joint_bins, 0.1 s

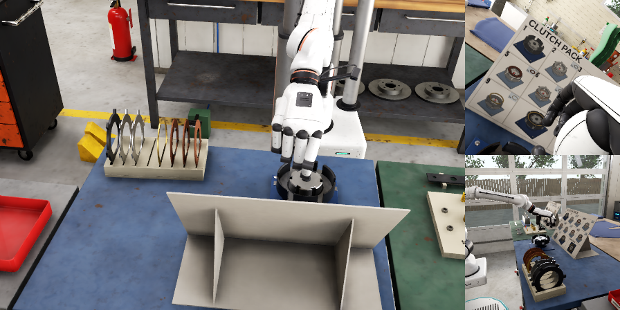R joints 12 -4 106 -1 33 -17, 664 -86 140, 22 -2 -98, 97 -13 22, 21, tips 24 37 155, 24 97 157, 9 62 106, -14 57 94, -30 56 85. Torso joints 349. Base. Camera 1537 -221 850, -79 -3 -61, -4 100 1

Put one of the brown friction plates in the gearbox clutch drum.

128 128 128 128 128 128 164 128 105 132 128 150 128 126 153 152 126 139 153 128 126 142 128 128 128 128
